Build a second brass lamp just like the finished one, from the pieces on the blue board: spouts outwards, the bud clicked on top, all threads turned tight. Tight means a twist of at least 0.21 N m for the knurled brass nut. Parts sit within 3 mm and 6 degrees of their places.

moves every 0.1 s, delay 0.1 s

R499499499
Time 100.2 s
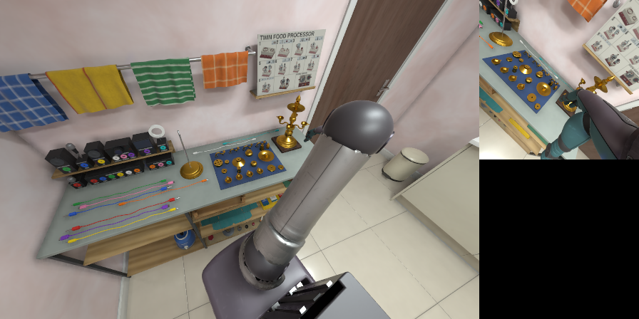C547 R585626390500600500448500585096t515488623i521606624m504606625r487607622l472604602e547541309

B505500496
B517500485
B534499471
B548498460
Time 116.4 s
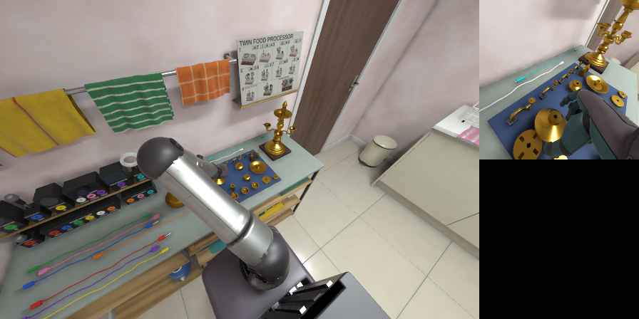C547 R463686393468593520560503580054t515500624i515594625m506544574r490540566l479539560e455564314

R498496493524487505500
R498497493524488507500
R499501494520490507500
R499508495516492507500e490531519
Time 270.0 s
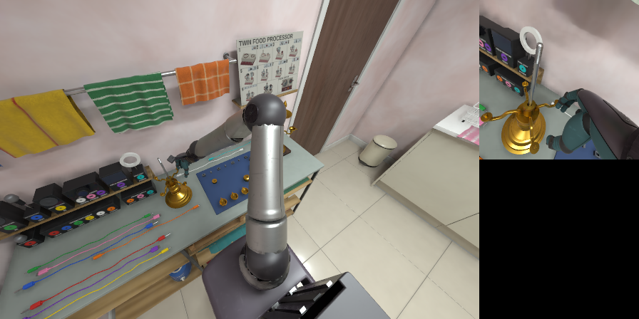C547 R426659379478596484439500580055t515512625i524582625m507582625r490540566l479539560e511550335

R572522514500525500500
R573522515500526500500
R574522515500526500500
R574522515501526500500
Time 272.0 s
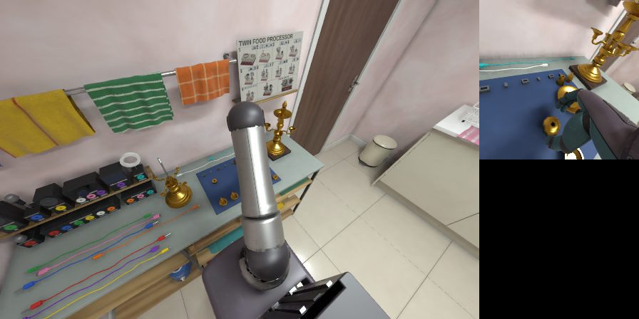C547 R508691398474596510536500593055t515512625i524582625m507582625r490540566l479539560e500558342

hold
hold
R499499499
R499499499
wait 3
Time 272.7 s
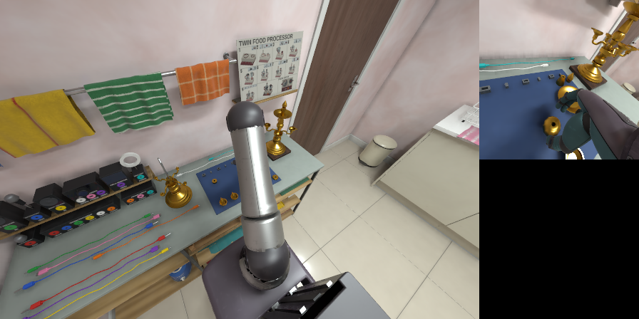C547 R507690398474596510535500593055t515512625i524582625m507582625r490540566l479539560e500558341

R499509498
R499518498
R499524498
R499523499
R500516498
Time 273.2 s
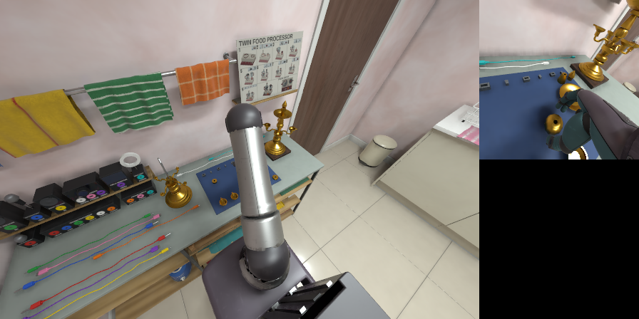C547 R507694397474596510535500593055t515512625i524582625m507582625r490540566l479539560e499562344

hold
R500503499
hold
hold
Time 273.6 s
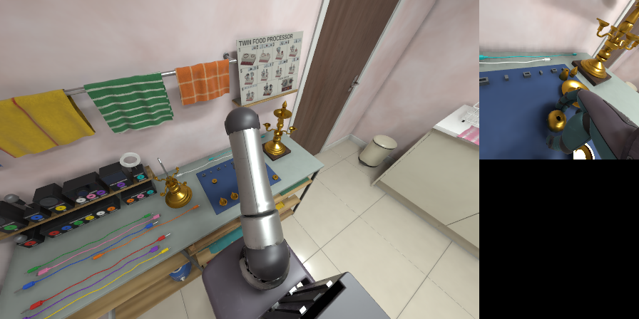C547 R507698397474596510536500593055t515512625i524582625m507582625r490540566l479539560e498565346

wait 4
R501500500
hold
hold
hold
Rt500506500i500495500m500495500
hold
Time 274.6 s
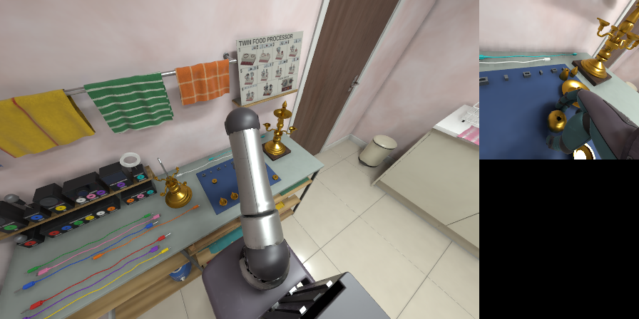C547 R507699397474596510535500593055t515512625i524582625m507582625r490540566l479539560e498566347

Ri500495500m500495500
Rt500504500i500495500m500495500
Rt500504500i500495500m500495500
Rt500504500i500495500m500495500
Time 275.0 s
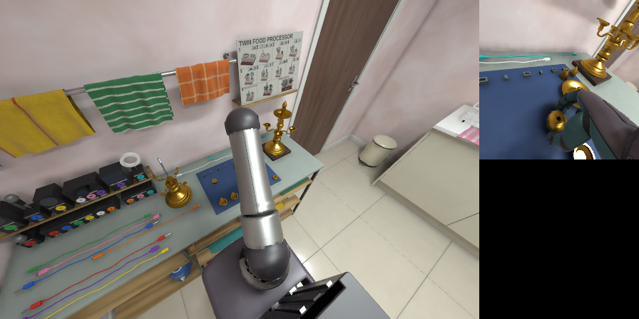C547 R507699397474596510535500593043t515518625i524575625m507575625r490540566l479539560e498566347

Rt500502500i500499500m500499500
Rt501508499i500498500m499497499r500500499l500500499
Rt501515497i499495499m499494498r500500497l500500497
Rt501519495i499492498m499492497l501500497
Rt501517496r500500497
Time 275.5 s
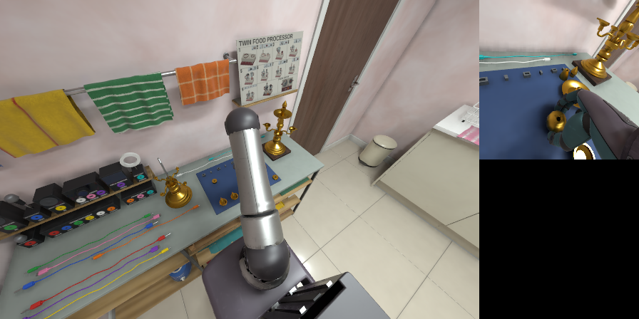C547 R507699397474596510535500593040t515519625i524574626m506574625r490540565l479539559e498566347

Rt501518496i499490498m500490497r500500497l501501497
hold
Rr500500497l500500498
Rr500500497l500500498
hold
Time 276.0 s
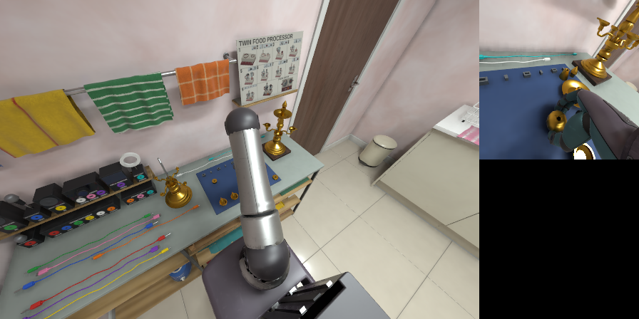C547 R507699397474596510535500593039t515520624i524573625m506574625r490540561l479540555e498566347

hold
R501493499r500501498l500501498
R500485499
R496472498500499500500
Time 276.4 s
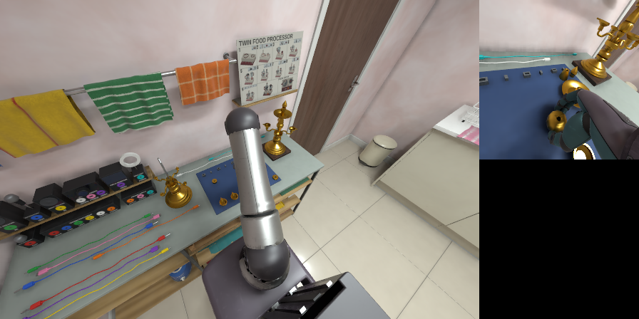C547 R507698397474596510535500594039t515520624i524573625m506573625r490540558l479540552e498565346

R490461496500497500500r499501499l500501499
R475453492500493500500
R461451488500489500500
R450451485500486500500r500502499l500501500
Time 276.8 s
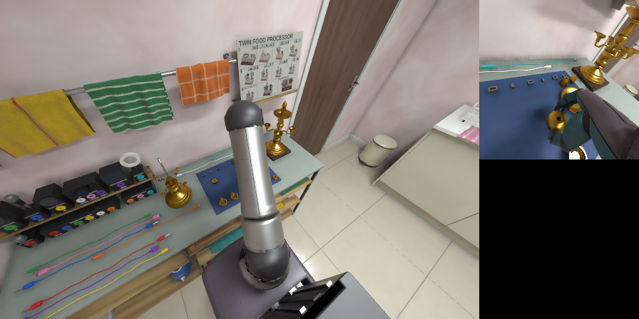C547 R501685396474596508530500595039t515520624i524573625m506573625r490541556l478541551e499554337

R445452484500484500500
R442453483500484500500
R441453483500483501500
R441453483500483501500
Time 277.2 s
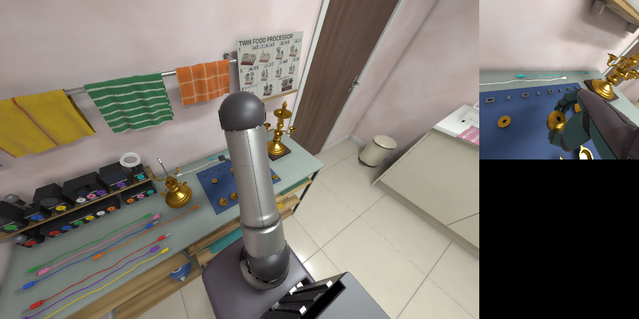C547 R484671391473596504514500599039t515520624i524573625m506573625r490543556l478542551e498543323

R441453483500483501500
R441453483500483500500
R441453483501483500500
R441453483500484500500
